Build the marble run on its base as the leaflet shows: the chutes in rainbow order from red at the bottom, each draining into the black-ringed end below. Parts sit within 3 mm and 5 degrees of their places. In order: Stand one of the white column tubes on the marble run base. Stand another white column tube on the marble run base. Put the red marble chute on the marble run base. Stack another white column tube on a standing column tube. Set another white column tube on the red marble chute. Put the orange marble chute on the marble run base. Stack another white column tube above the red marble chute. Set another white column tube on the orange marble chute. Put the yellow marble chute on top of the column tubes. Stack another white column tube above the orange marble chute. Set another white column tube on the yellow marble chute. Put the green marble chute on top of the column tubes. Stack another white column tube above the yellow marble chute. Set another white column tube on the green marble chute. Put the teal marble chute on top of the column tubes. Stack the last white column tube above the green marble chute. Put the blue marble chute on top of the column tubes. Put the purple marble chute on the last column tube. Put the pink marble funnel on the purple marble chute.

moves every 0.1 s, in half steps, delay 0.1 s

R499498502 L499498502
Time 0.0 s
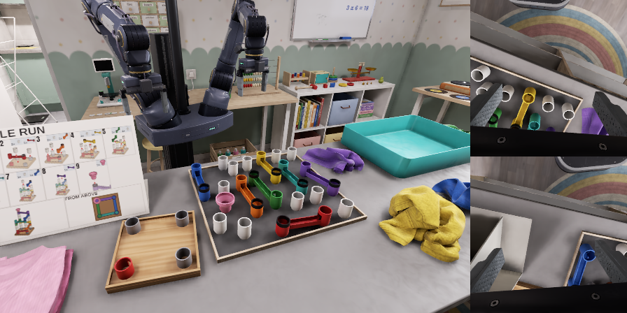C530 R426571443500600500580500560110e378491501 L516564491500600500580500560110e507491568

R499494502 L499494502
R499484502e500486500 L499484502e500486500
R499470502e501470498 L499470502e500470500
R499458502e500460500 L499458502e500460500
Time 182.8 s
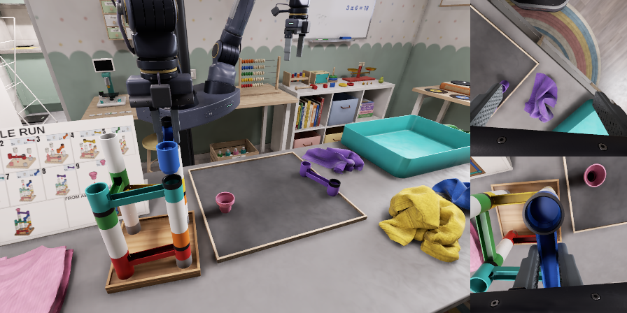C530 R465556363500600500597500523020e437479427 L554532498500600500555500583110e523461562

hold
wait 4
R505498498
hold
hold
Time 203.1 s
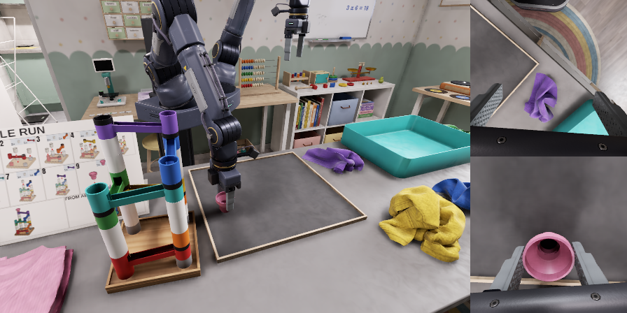C530 R492618391500600500546500411055e466497420 L554532498500600500555500583110e523461562

R499406497500498500500
R496400494500492500500e431416545
R490398492501486503500e424422545
R486400491501484503500
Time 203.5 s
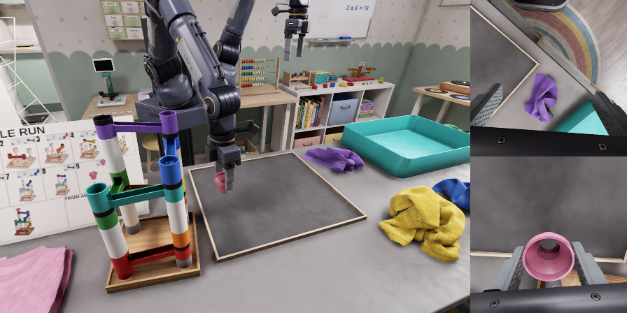C530 R491598391501600500548499412055e459485426 L554532498500600500555500583110e523461562

R486398491500482500500
R487398493500482500500
R487398493502482501500
R486398491502482501500
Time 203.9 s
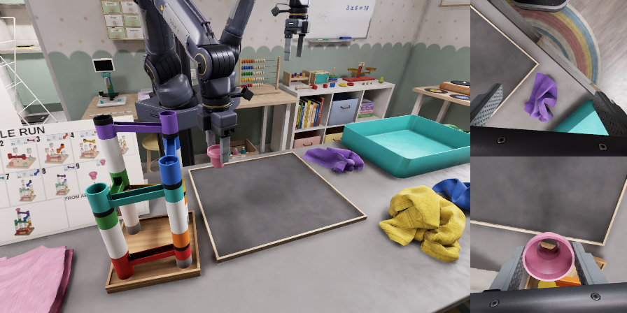C530 R488576389501600500559499419055e449474434 L554532498500600500555500583110e523461562

R486400491500482500500
R484400490500482500500
R481402489499484502500
R469404485499482502500
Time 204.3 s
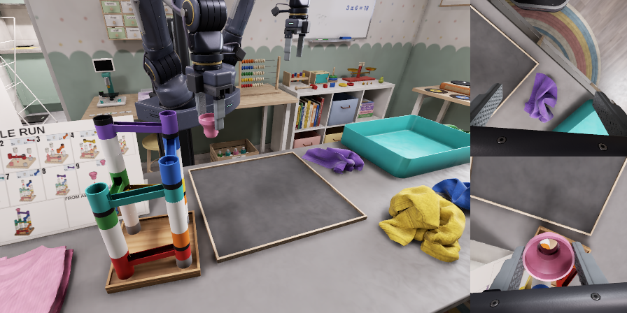C530 R484553388501600500570499428055e441468440 L554532498500600500555500583110e523461562

R454412479502482501500
R435430473502482501500
R422452468500484500500
R411470464500484500500
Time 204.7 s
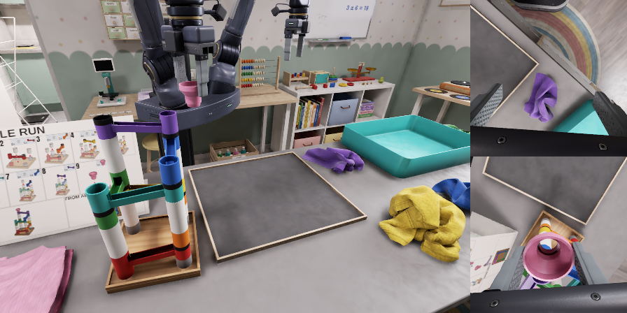C530 R473534384500600500579500438055e435465444 L554532498500600500555500583110e523461562

R407488464499482502500
R405498462499482502500
R403500461500482500500
R405500464500482500500
